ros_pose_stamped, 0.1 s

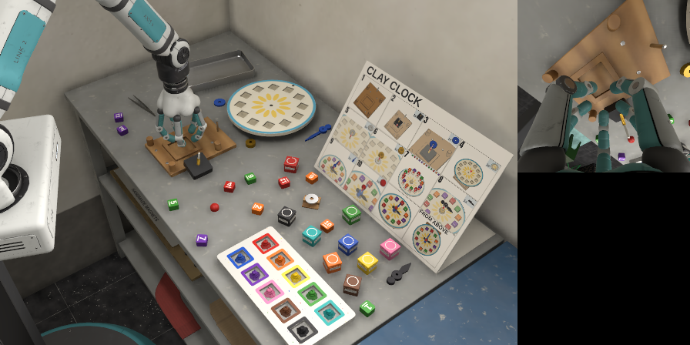R 428 362 847, 0 0 -100, 41 -91 0, 42, tips 0 -30 146, 28 -9 147, 17 23 146, -17 23 146, -27 -9 146. Base. Camera 419 -855 1838, 12 72 -69, 98 -19 -3
pose: {position: {x: 0.4283, y: 0.3616, z: 0.8474}, orientation: {x: 0.978, y: 0.208, z: -0.001, w: 0.001}}
gripper: {position: 0.0425}
thumb: {thumb_x: 0.0000, thumb_y: -0.0302, thumb_z: 0.1465}
index: {index_x: 0.0277, index_y: -0.0091, index_z: 0.1465}
middle: {middle_x: 0.0169, middle_y: 0.0233, middle_z: 0.1464}
ring: {ring_x: -0.0168, ring_y: 0.0233, ring_z: 0.1462}
little: {little_x: -0.0273, little_y: -0.0089, little_z: 0.1464}
base: {forward: 0.0000, left: 0.0000, turn_left: 0.000}

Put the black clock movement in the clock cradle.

pose: {position: {x: 0.4276, y: 0.3611, z: 0.8594}, orientation: {x: 0.978, y: 0.208, z: -0.002, w: 0.001}}
gripper: {position: 0.0639}
thumb: {thumb_x: 0.0000, thumb_y: -0.0412, thumb_z: 0.1465}
index: {index_x: 0.0391, index_y: -0.0131, index_z: 0.1465}
middle: {middle_x: 0.0239, middle_y: 0.0333, middle_z: 0.1464}
ring: {ring_x: -0.0238, ring_y: 0.0333, ring_z: 0.1462}
little: {little_x: -0.0393, little_y: -0.0129, little_z: 0.1464}
